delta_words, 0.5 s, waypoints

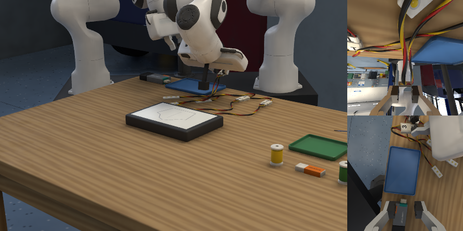R 0 384 1843, 32 91 -28, -57 -5 -82, 30. L 129 439 1718, 35 69 63, -87 0 50, 20. Camera 520, -1 32 95, 100 3 0

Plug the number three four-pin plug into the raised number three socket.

R right 0 tipaway 0 L left 6 down 22 cw 16 close 19
